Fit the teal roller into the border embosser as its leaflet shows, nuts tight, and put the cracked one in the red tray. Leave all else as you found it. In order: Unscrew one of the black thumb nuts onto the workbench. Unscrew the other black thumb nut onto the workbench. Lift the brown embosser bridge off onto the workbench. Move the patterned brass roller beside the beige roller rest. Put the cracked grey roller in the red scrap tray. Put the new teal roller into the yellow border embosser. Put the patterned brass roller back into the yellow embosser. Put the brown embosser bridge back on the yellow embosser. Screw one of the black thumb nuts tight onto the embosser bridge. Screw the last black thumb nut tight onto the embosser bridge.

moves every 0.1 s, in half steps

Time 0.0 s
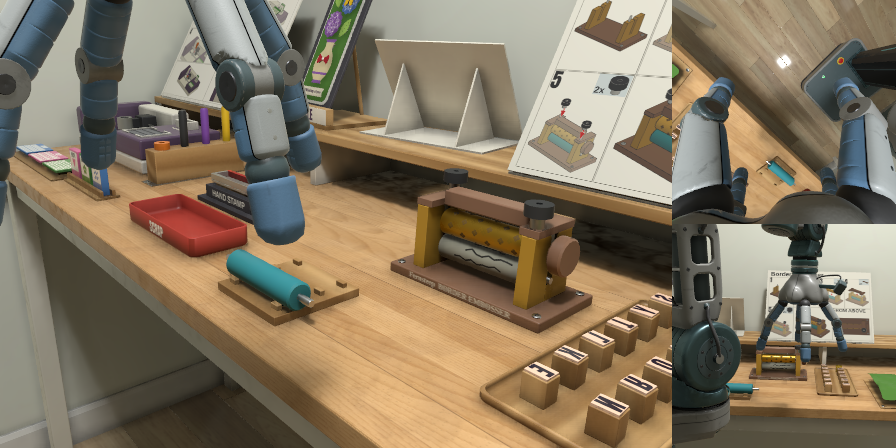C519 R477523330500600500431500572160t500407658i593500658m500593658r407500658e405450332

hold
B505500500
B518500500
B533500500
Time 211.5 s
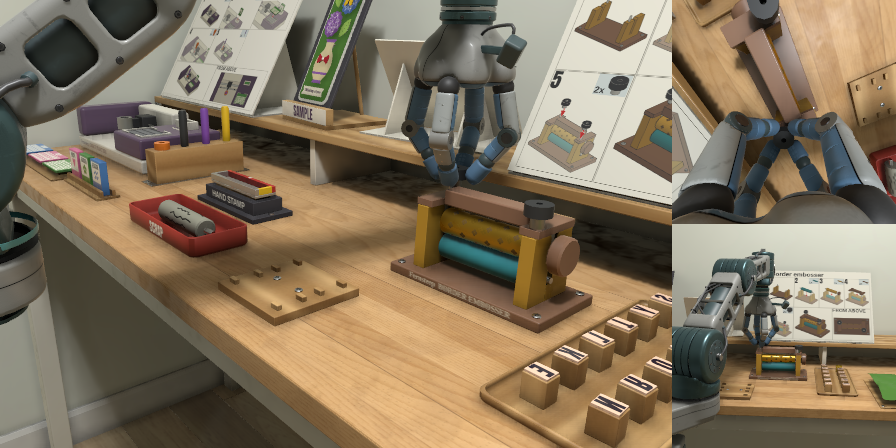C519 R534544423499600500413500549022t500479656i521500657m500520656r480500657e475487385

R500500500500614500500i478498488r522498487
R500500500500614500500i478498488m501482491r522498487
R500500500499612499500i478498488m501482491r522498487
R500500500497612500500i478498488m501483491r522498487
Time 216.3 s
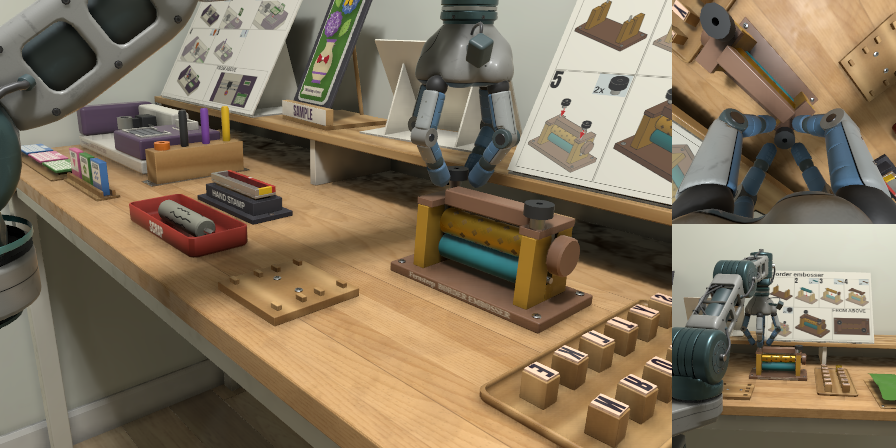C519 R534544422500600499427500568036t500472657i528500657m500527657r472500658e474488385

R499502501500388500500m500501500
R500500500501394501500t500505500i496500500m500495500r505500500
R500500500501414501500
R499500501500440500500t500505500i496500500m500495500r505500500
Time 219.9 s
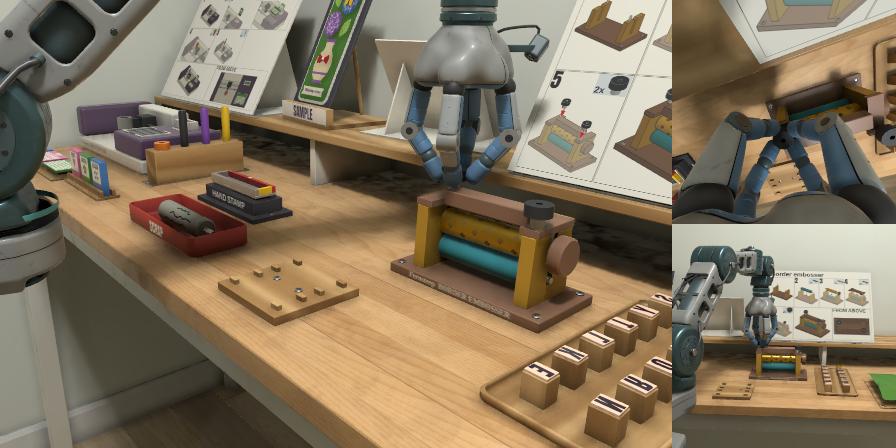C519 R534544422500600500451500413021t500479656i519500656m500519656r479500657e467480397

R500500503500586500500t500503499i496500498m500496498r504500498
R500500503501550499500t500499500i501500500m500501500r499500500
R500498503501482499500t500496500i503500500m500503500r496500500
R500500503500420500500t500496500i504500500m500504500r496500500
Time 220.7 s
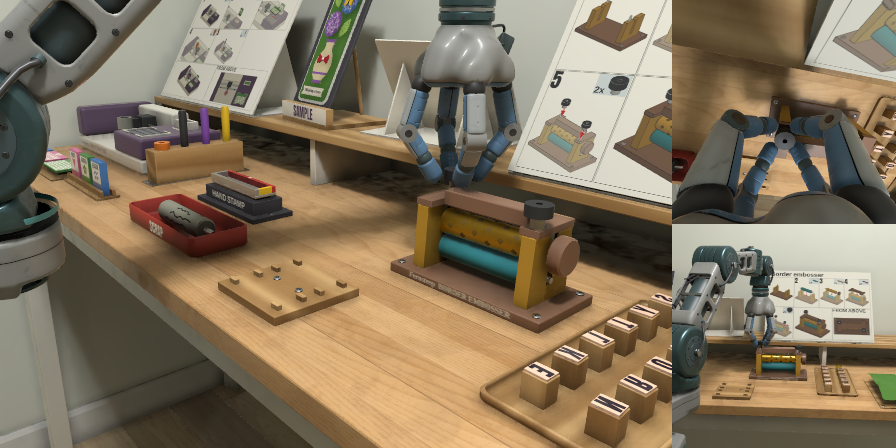C519 R534544423500600500520500402030t500475657i524500656m500524657r474500657e467480395

R500500497500388500500
R500500500501388501500m500502500r499500500
R500500500501386501500t500499500i502500500r498500500
R501500499500386500500t500498500i503500501m500503500
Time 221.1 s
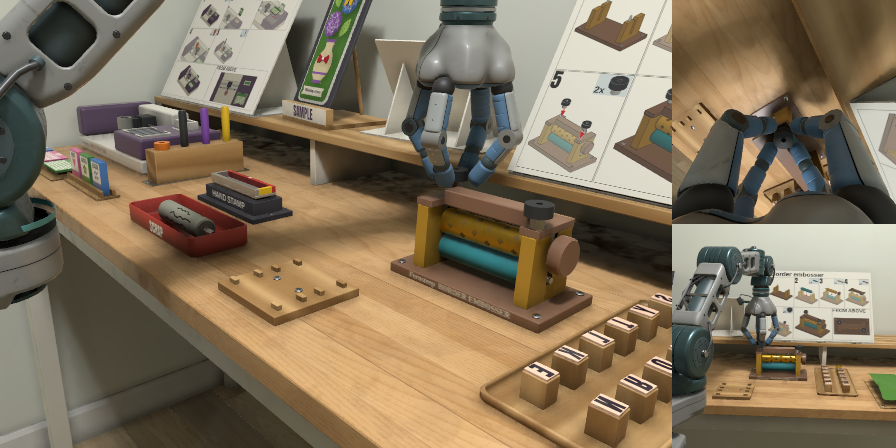C519 R534544422500600500580500440032t500475657i525500656m500526657r474500657e468480392

R500500500500388500500
R500500500500388500500t500498501m500502501
R500500500500388500500m500501501
R499500501500388500500r499500501
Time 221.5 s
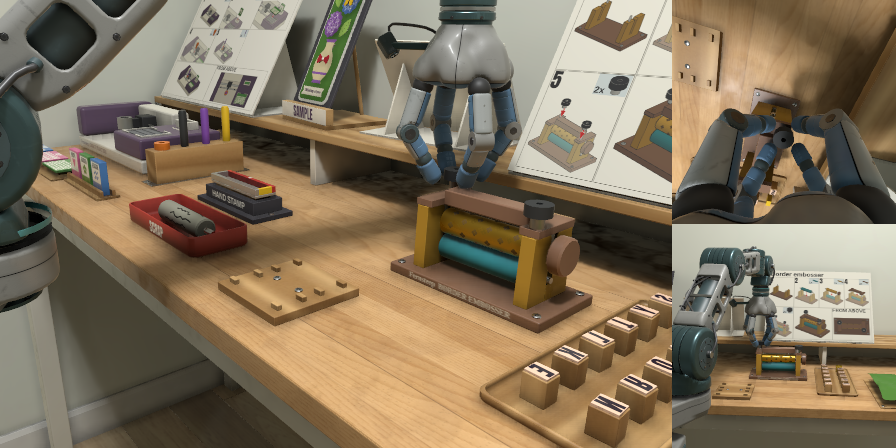C519 R534544422500600500596500529037t500472658i527500657m500528657r473500657e469481391

R500500500500388500500
R500500500500386500500
R500502500499386501500e509518490
R500500500500388500500
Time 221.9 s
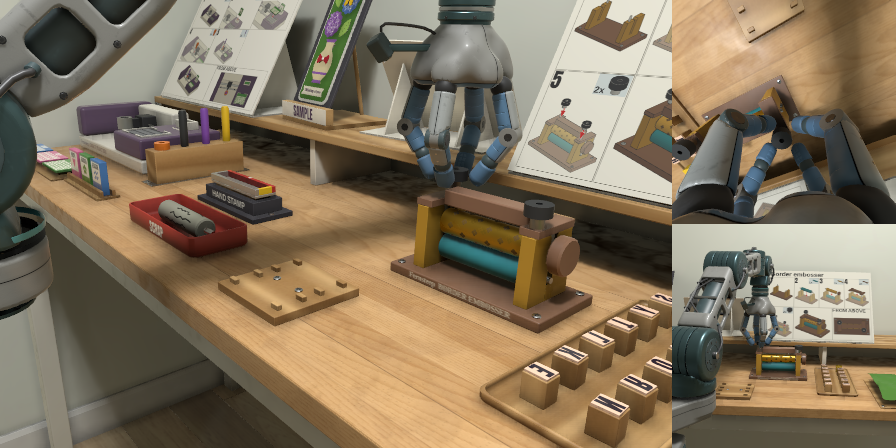C519 R533544423500600500542500591037t500472657i527500657m500528658r472500658e470483389

R504500496500390500500
R503502497500388500500
R499502501500386500500
R500502500500388500500
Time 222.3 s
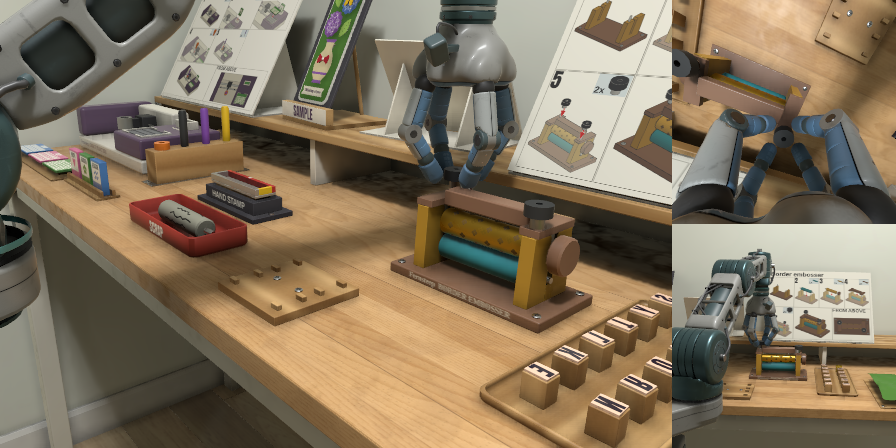C519 R534544422500600500461500592037t500472658i527500657m500528658r472500658e474488385

R501502499500388500500
R499502501501388501500
R499500499501388501500
R499500499500394500500t500505500i496500501m500495500r506500500
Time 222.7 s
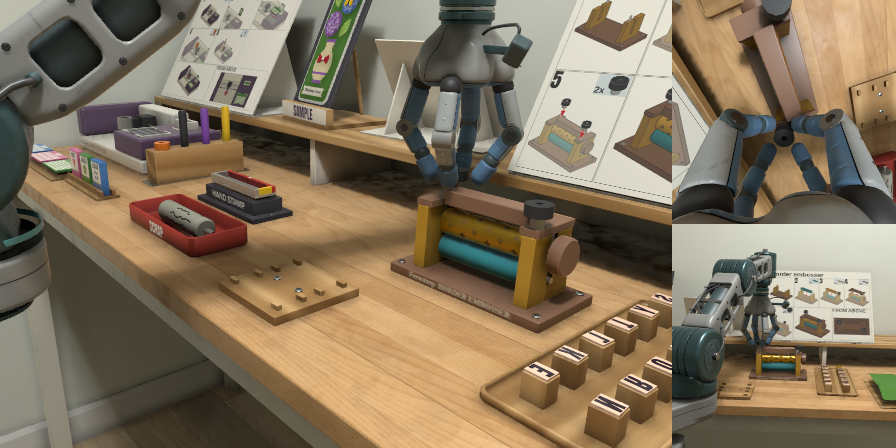C519 R534544423500600500406500533037t500472658i527500657m500528658r472500658e476488386

R501500496500414500500
R500500500500440500500t500506500i496500501m500495500r506500500
R500500503500470500500t500505500i495500500m500495500r505500500
Rt500503499i495500498m500495498r506500498
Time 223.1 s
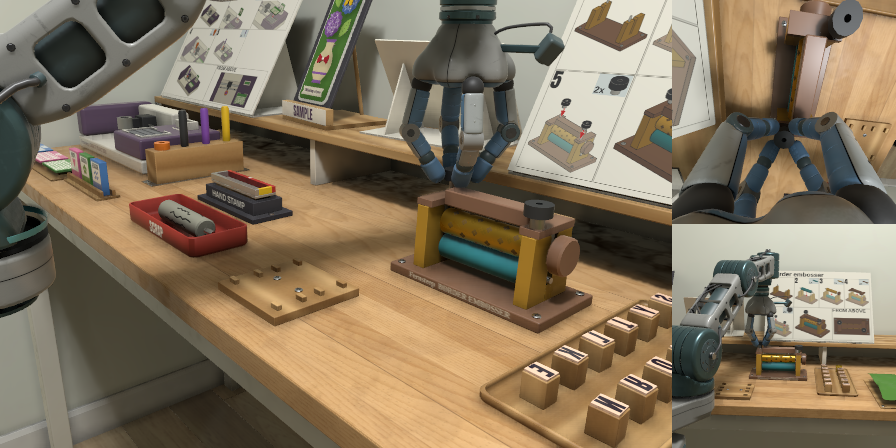C519 R534544422500600499400500496024t500479658i521500658m500522658r478500658e477488387

Rt500508496i488500494m500488494r513500494
R499500501500500500500t500512493i481500490m500481490r520500489
R500500500500510500500t500508496i488500494m500488494r513500493
R500500500500550500500i486500494m500487494r515500493
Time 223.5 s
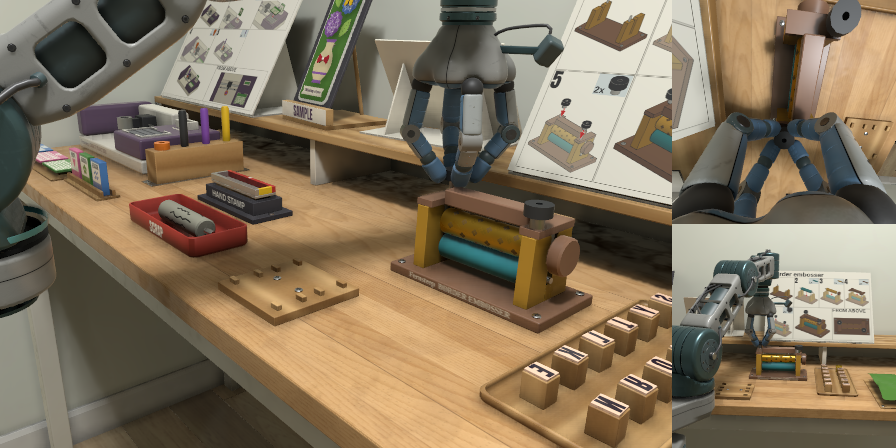C519 R534544422500600499400500503021t500480656i520500657m500520657r480500657e477488387

R500498500500592500500t500508496i486500493m500486493
R500498500501610499500t500509496i485500493m500485493r516500492
R500500500501614499500t500511495i483500491m500482491r519500490
R500500500500614500500t500512494i480500490m500480490r521500489
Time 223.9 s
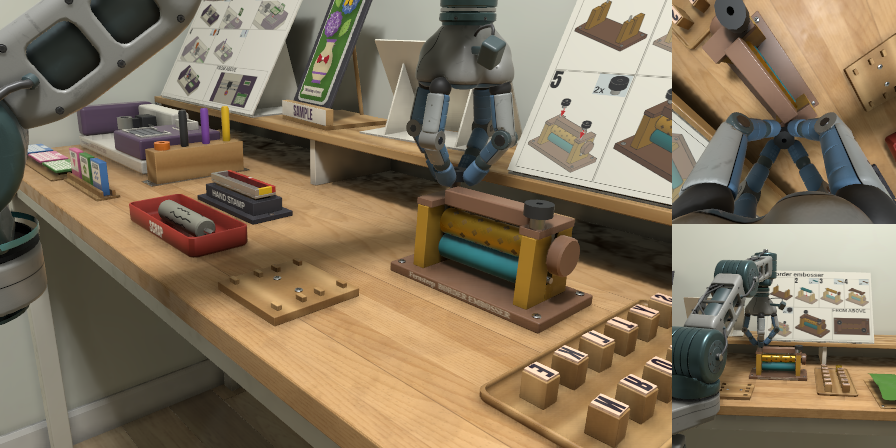C519 R534544422500600500433500574021t500481656i520500657m500520657r480500657e476488385

R500498500500612500500i479500489m500479489r522500488
R499498501500612500500e480492504
R500498500500612500500t500513494m500480489
R500498503500612500500e482476522
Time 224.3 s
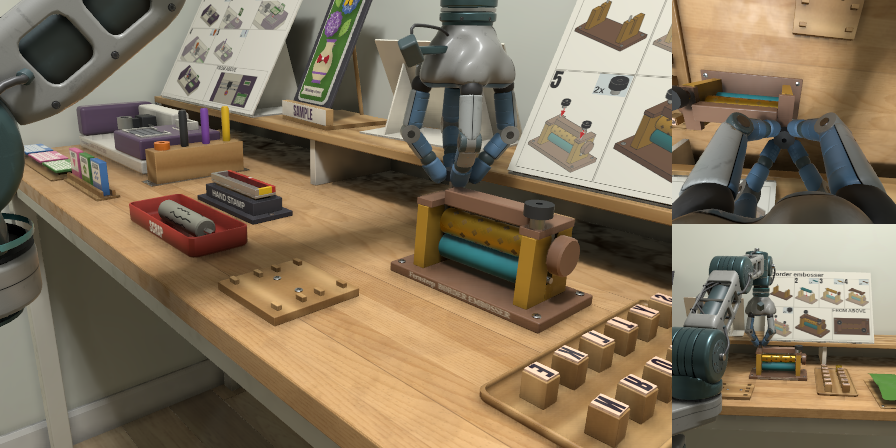C519 R534544422500600500510500599020t500481656i520500657m500520656r480500657e472486386

R501498501500612500500
R501500501500612500500
R501500501500612500500
R501498501500612500500
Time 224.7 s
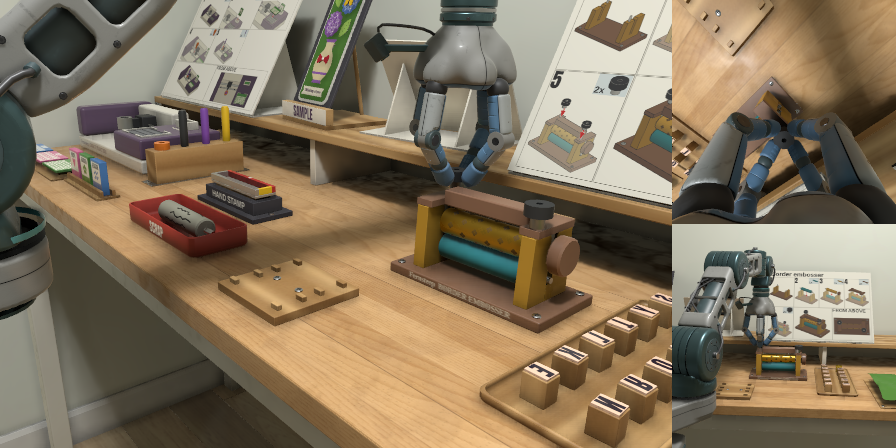C519 R534544422500600500580500559020t500481656i520500657m500520656r480500657e471483389

R500498500500612500500
R500498500500612500500
R497500500500614500500t500514493i482500490m500486493r519500490
R499500501500614500500t500514493i479500489m500482491r521500489
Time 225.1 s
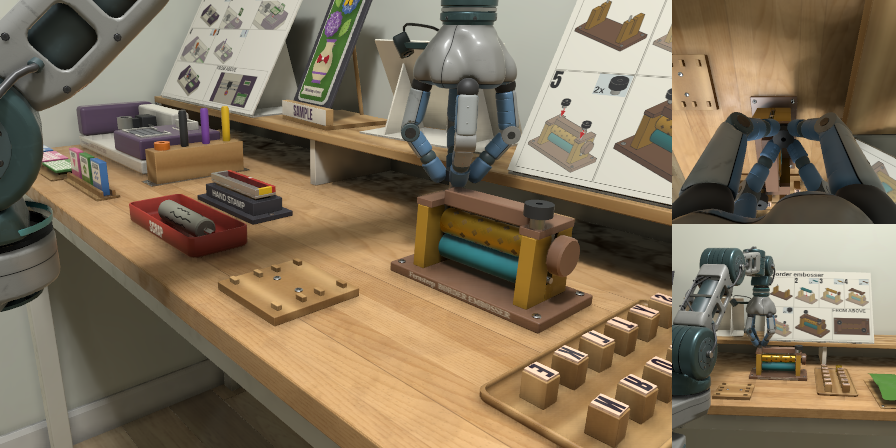C519 R534544422500600500598500480020t500480657i520500657m500519656r481500657e469481391

R499500501500614500500
R499500501500612500500m500482490r521499489
R499500501500612500500i479499489r521499489
R499500501500612500500
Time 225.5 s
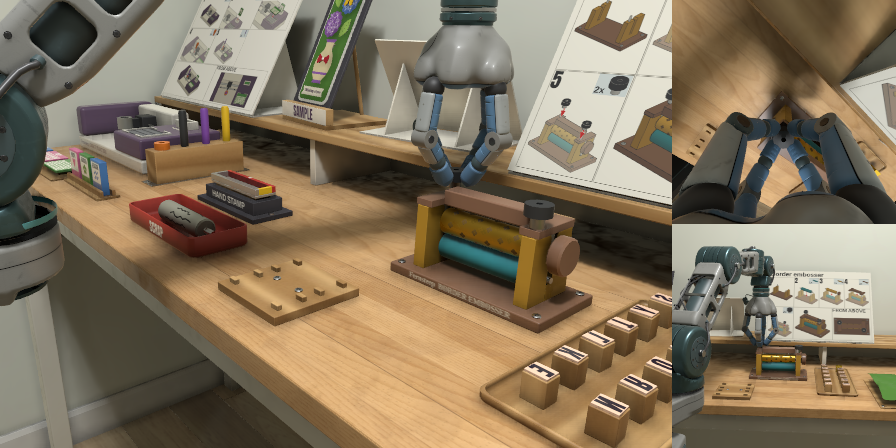C519 R534544422500600500551500414020t500480657i520500657m500519656r480500657e468480394

R499500501500614500500
R499500501500614500500
R500500503500612500500i480499488r521499488
R500500503499612499500i480499488r521499488
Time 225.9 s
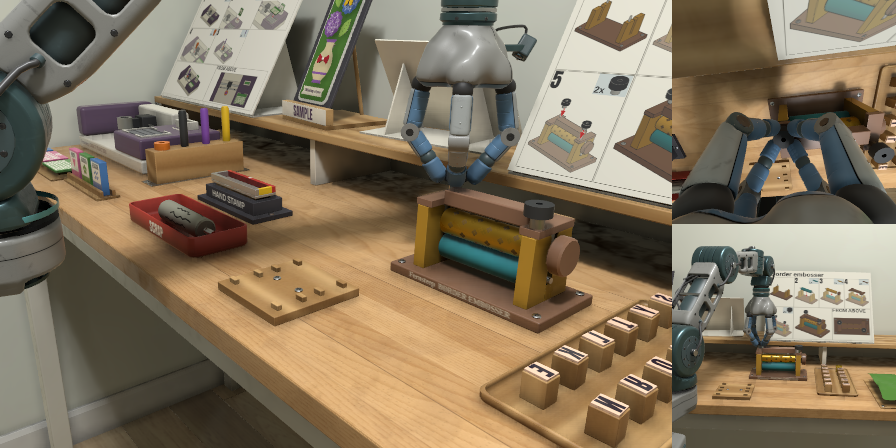C519 R534544422500600500470500404020t500480657i519500657m500519656r480500657e467480396

R500500503499608499500t500510495i485499492m500487493r515499492e496500507
R500500503501586499500t500503499i496500498m500496498r505500498
R501500501501550499500t500498500i501500500m500501500r498500500
R501500501500482500500t500496500i503500500m500503500r497500500
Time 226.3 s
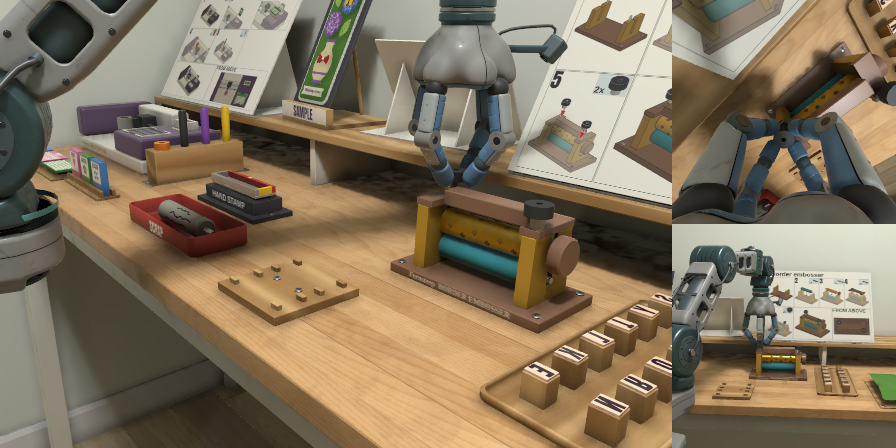C519 R534544422500600500428500430024t500478657i521500657m500521657r479500657e466480397

R501500501500420500500t500495500i505500500m500505500r494500500
R500500500500390500500t500495500i506500500m500506500r494500500
R501498499500386500500i506500500m500507500
R503500497500386500500i503500500m500506501
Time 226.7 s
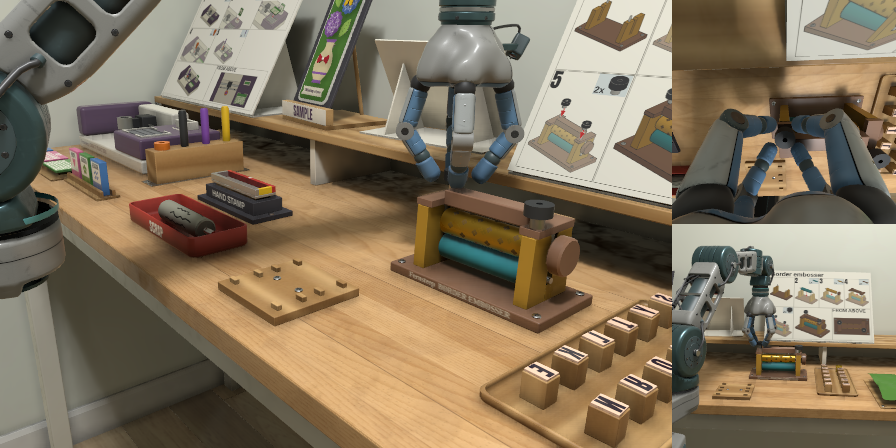C519 R534544423500600500498500400036t500473657i528500657m500528657r473500657e467480396

R500500500500386500500i501500500m500502500
R500500500500386500500m500501501
R501500499500388500500m500499500
R501500499501388501500
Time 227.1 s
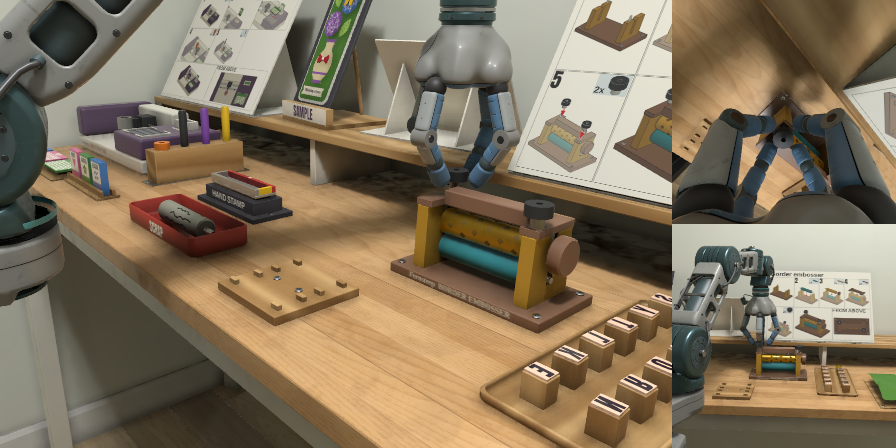C519 R534544422501600500573500432037t500473657i529500657m500529657r472500657e468480394

R500500500501388501500m500499500
R500500500500388500500
R499502499500386500500
R499502501500386500500
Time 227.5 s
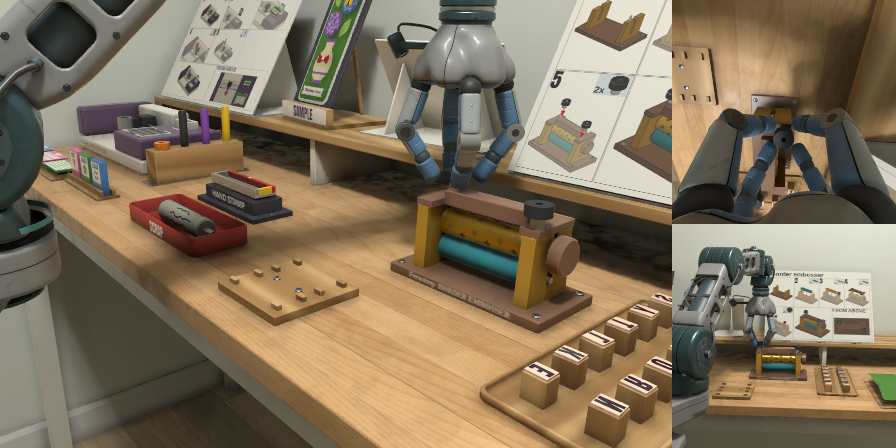C519 R534544422500600500600500509036t500473657i528500657m500528657r473500657e469480391

R500500500500388500500t500499501r499500501
R500500500500388500500e509512487
R500500500500388500500r498500501
R501500499500388500500r499500500
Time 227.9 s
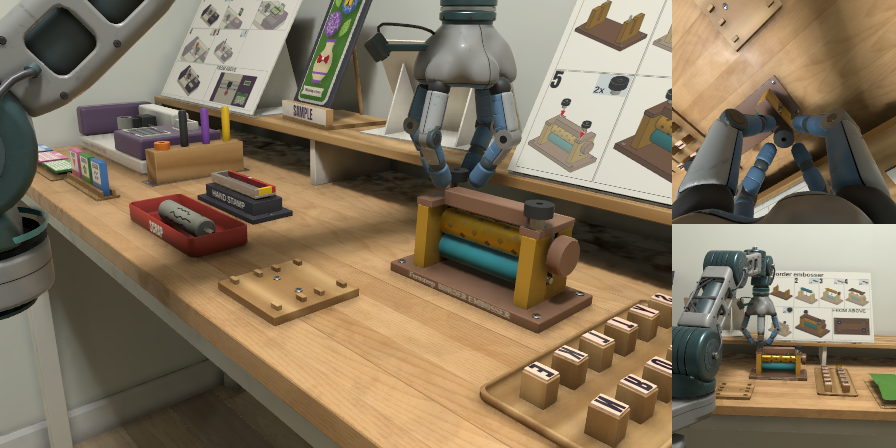C519 R534544422500600500568500573037t500472658i528500657m500528657r472500658e470482389

R500500500500388500500
R504500496500388500500
R503502497500386500500
R500502503500386500500r501500500
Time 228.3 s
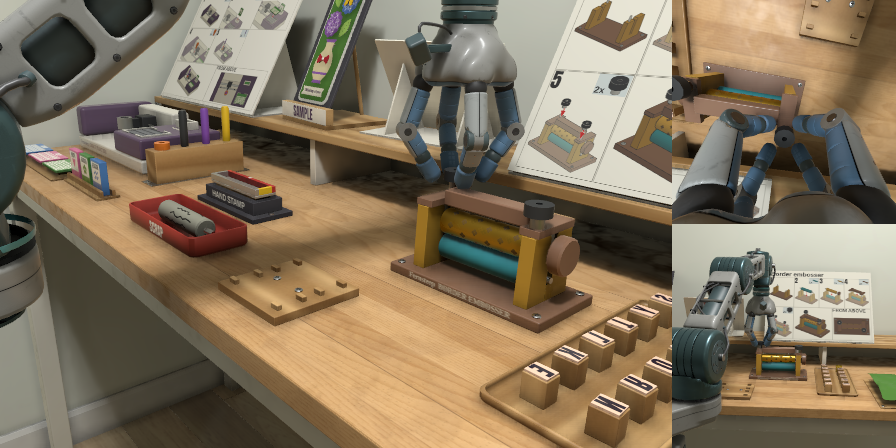C519 R534544423500600500481500598037t500472658i528500657m500528657r471500658e473486386

R499502501500388500500
R499502499500388500500
R499502501500388500500
R500500500501388501500
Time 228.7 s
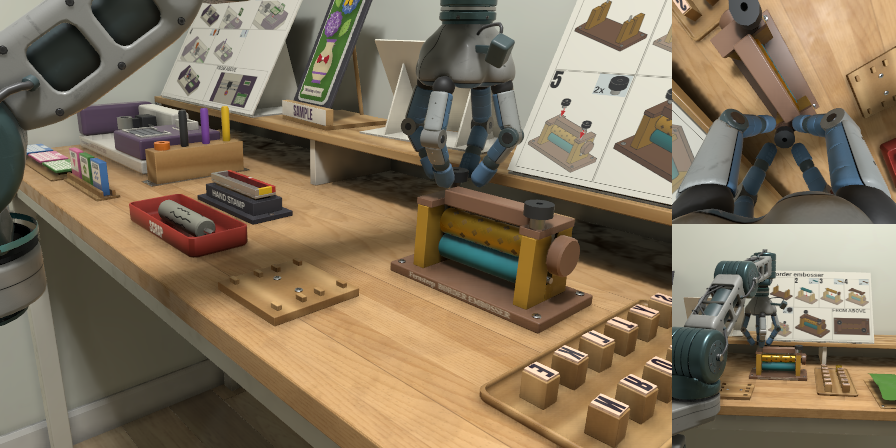C519 R534544422500600499414500551037t500472658i528500657m500528657r472500658e476489385

R500500500501394501500t500506500i496500500m500496500r505500500
R499500499500414500500
R500500497500440500500t500506500i496500501m500496501r505500500
R500500500500470500500t500504500i496500501m500496501r505500500
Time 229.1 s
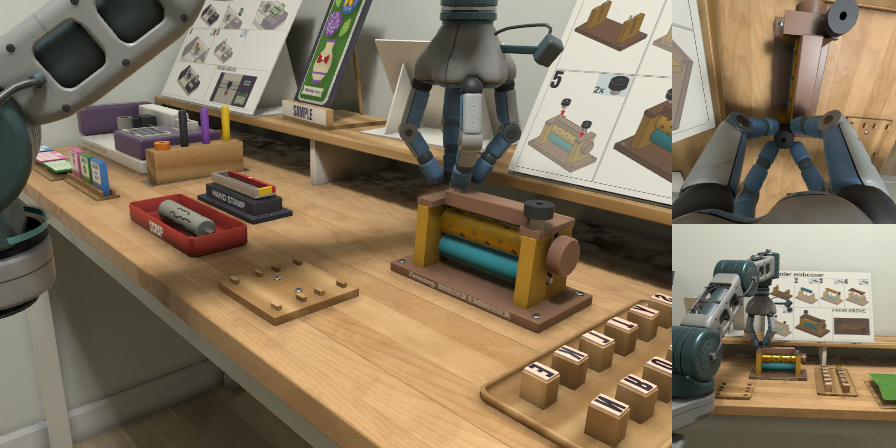C519 R534544422500600500400500500028t500478658i525500657m500525657r477500658e476488387

Ri496500500m500495500
Rt500504498i496500498m500496498r504500498
Rt500509495i489500494m500489494r512500494
R500500500500510500500t500508496i491500495
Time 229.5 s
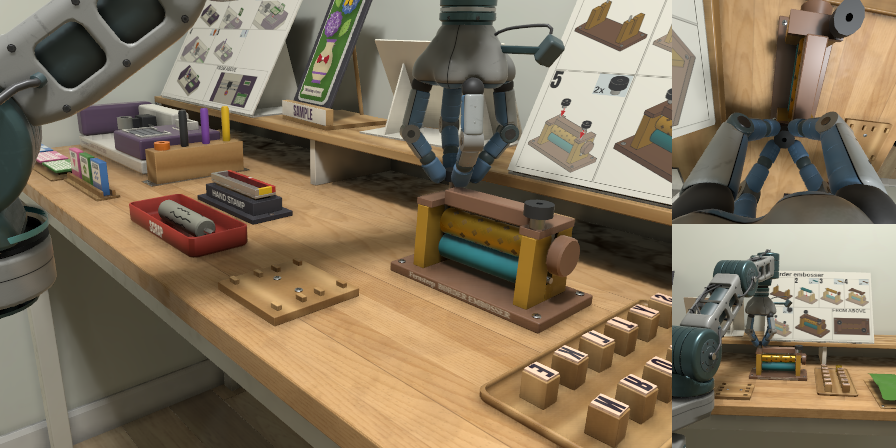C519 R534544422500600500400500497021t500480657i520500656m500521657r480500657e477488387

R500500500500550500500i491500496
R500498500500592500500t500509496i489500495m500487494r514500493
R500498500500610500500t500511495i487500494m500485493r516500492
R500498500500612500500t500512494i484500492m500483491r518500490
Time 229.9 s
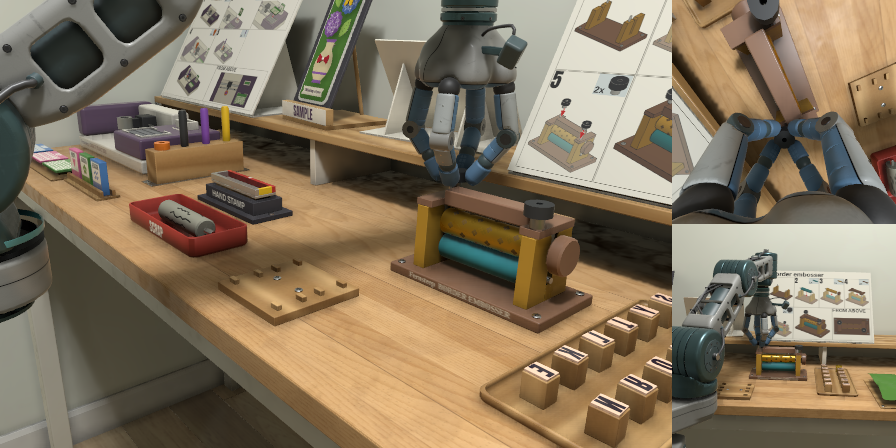C519 R534544422500600500419500558021t500481657i520500656m500520656r481500657e476488386

R500498500500612500500t500514493i482500491m500481490r520500489
R499498501500614500500
R499498501500614500500e482492502
R497498500500612500500i481500490e481480512
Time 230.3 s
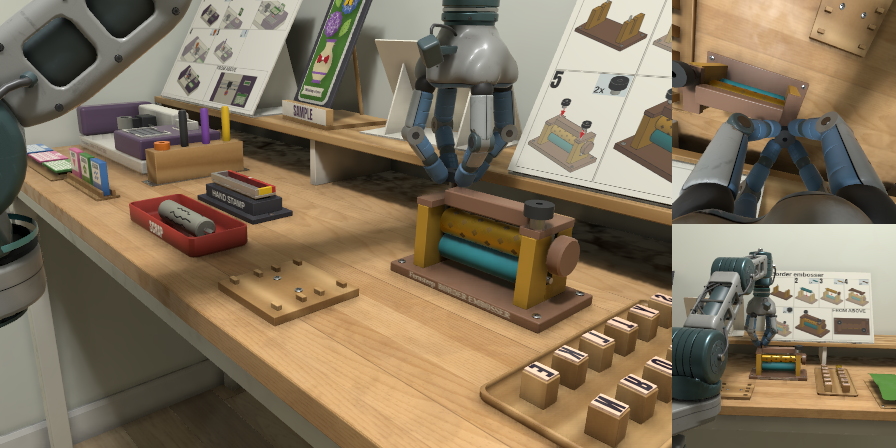C519 R534544422500600500489500599020t500481656i521500656m500520656r481500656e473487386

R499500501499612499500
R499500501499612499500
R499500501500612500500e493486510
R500500503500612500500
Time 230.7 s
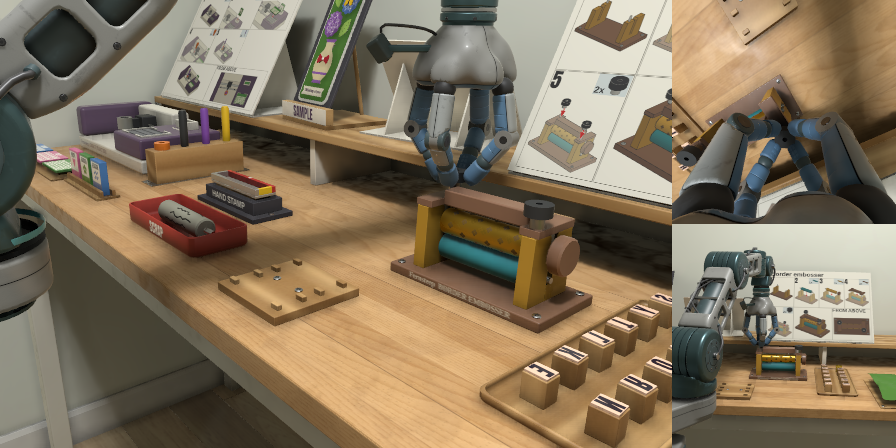C519 R534545422500600500566500575020t500481657i520500656m500520656r481500656e471483389

R500500503500612500500
R500498503500612500500
R500498503500614500500
R500498503500614500500
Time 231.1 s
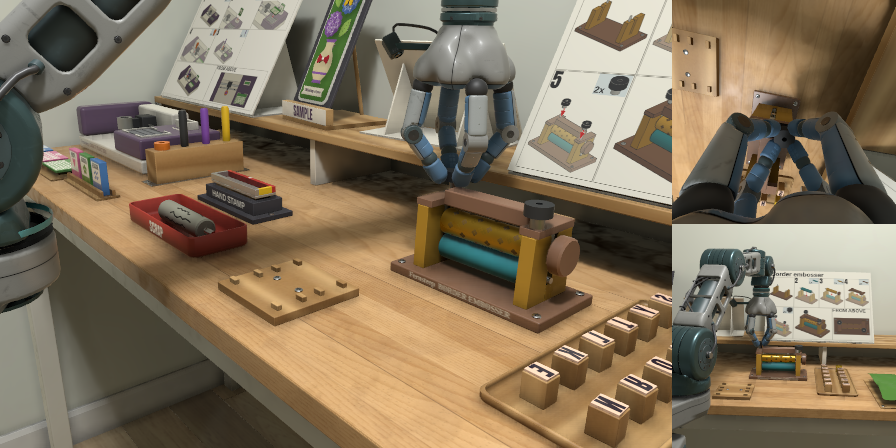C519 R534544422500600500600500501020t500481657i520500656m500520656r481500656e469481391

R500500503501612499500
R500500503501612499500
R501500501500612500500
R501500501500612500500e499498507
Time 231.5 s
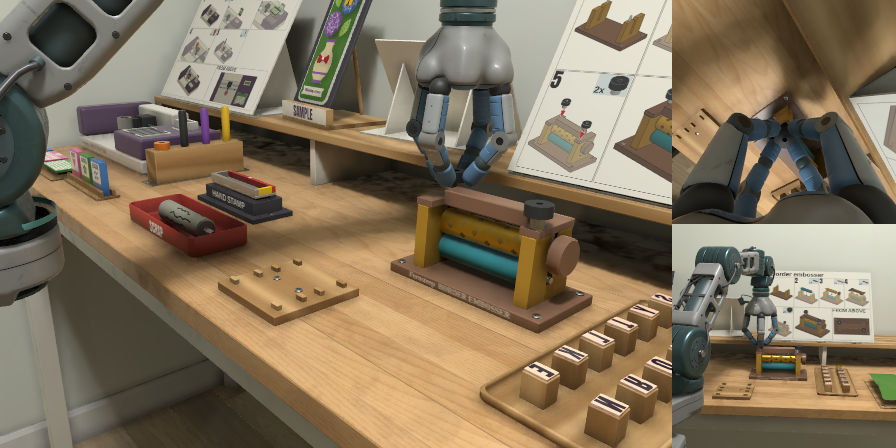C519 R534545422500600500568500427020t500481657i520500656m500520656r481500656e468480393

R501498501499612499500
R501498501499614499500
R500500500500614500500i484500491
R500500500501614499500
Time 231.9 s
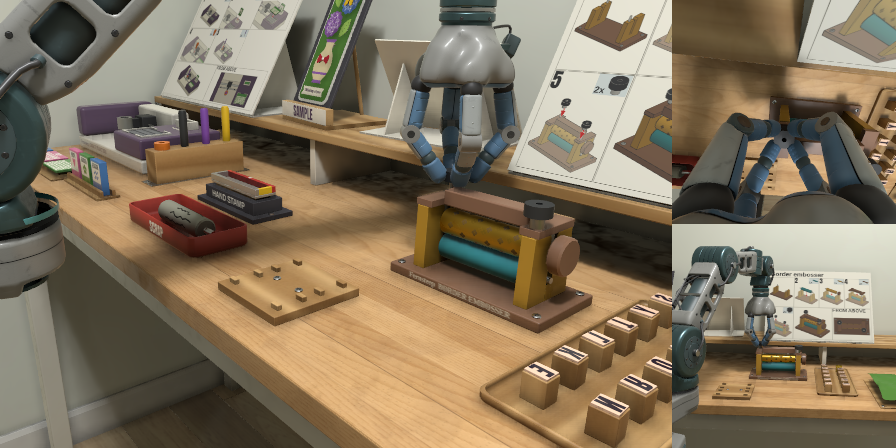C519 R534544422500600500491500400020t500481657i520500656m500520656r480500657e467480396

R500500500500614500500
R500500500500608500500t500510495i488500494m500487493r515500492
R500500500500586500500t500503499i496500498m500496498r504500498
R500498500500550500500t500499500i501500500m500501500r498500500
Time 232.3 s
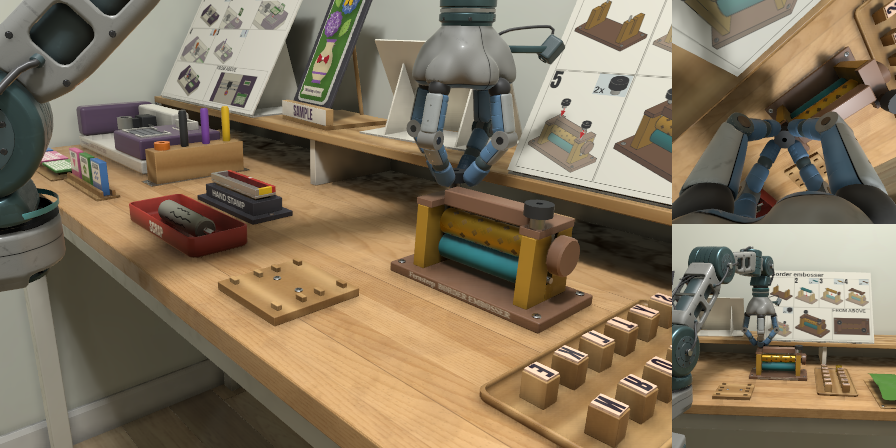C519 R534544422500600500429500429022t500480657i521500656m500521656r480500657e466480398

R500498500500482500500t500496500i503500500m500503500r496500500
R500500500500420500500t500494500i505500500m500505500r495500500e504496484
R500500500500392500500t500493500i507500500m500506500r494500500
R501500499500386500500i507500501
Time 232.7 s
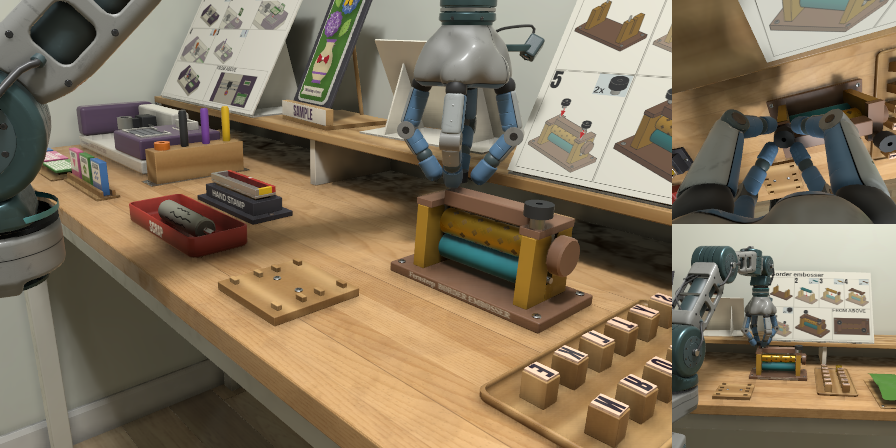C519 R534544422500600499477499403034t500473657i527500657m500526656r474500657e467480396

R500500500500386500500i503500501m500505501r497500501
R500500500501386501500m500504501
R501500499501388501500i499500500
R500500500500388500500m500503501
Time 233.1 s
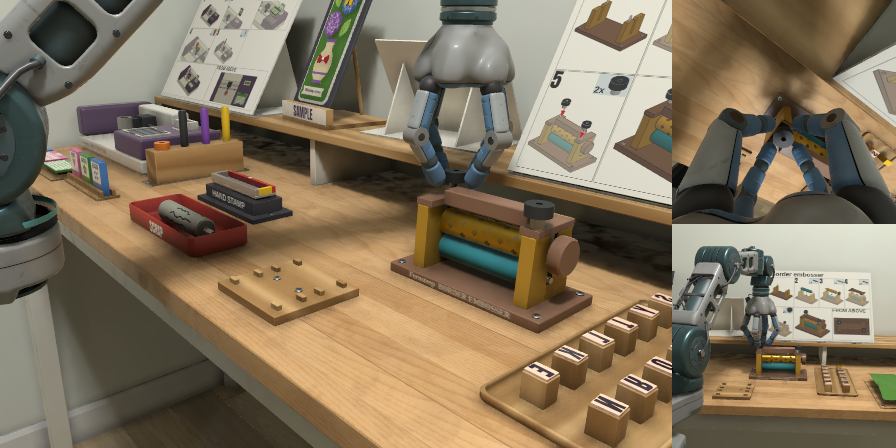C519 R534544422500600500557500418039t500472657i529500657m500529657r472500658e468480394

R499500501500386500500
R500500500501386501500m500499501
R501500499501388501500m500497500
R505502494500390500500
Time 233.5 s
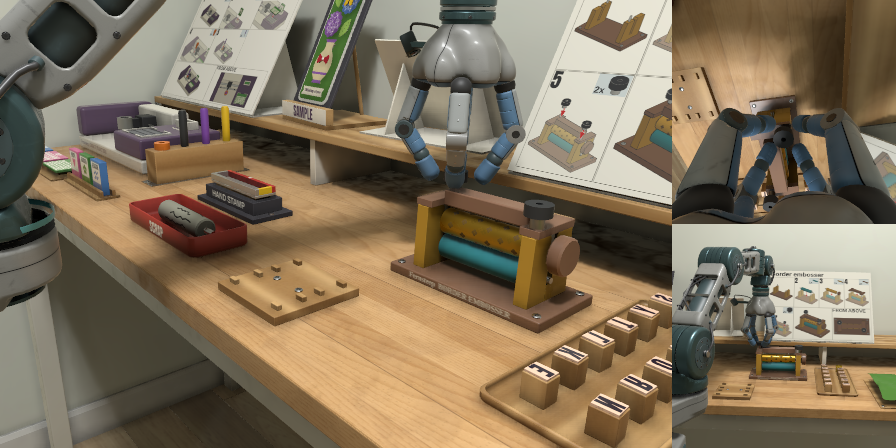C519 R534544422500600500599500488038t500472657i528500657m500529658r473500657e469480392

R500502500500388500500
R499502501500386500500
R500502500500386500500e508510486
R500500500500388500500r498500500
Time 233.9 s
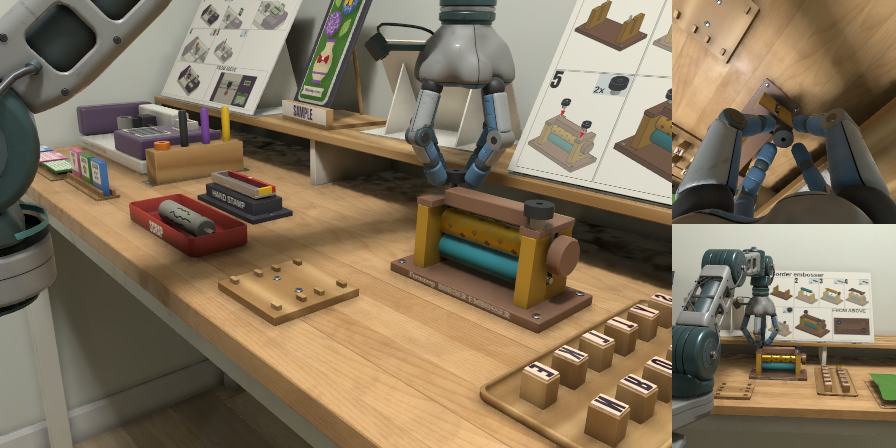C519 R534544422500600500575500566037t500472657i528500657m500528658r473500657e470482390

R501500499500388500500r499500500
R500500500500388500500
R500500500500388500500
R500500500500388500500e516528482
